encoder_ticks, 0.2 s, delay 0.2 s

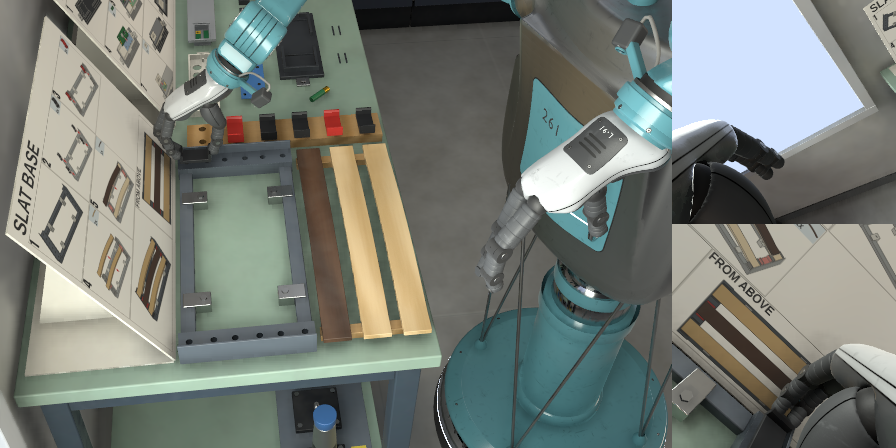R joints 79 61 -73 104 46 -74 67, 581 -350 51, 0 0 -100, 94 -35 0, 41, tips 15 19 124, 22 75 125, 4 76 125. L joints 118 53 -50 105 83 -115 46, 468 290 397, 0 0 -100, -100 0 0, 96, tips 15 12 123, 21 -106 124, 4 -106 125. Torso joints 228. Base. Camera 876 658 961, -33 -61 -72, -89 46 2
2951,2745,1217,3236,2566,1211,2810,41,15,19,124,22,75,125,4,76,125,3392,2648,1476,3237,2996,737,2572,96,15,12,123,21,-106,124,4,-106,125,228,0,0,2048

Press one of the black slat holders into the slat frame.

2945,2744,1215,3234,2562,1216,2812,27,19,61,108,20,47,116,4,60,120,3392,2647,1476,3237,2996,737,2572,96,15,12,123,21,-106,124,4,-106,125,228,0,0,2048
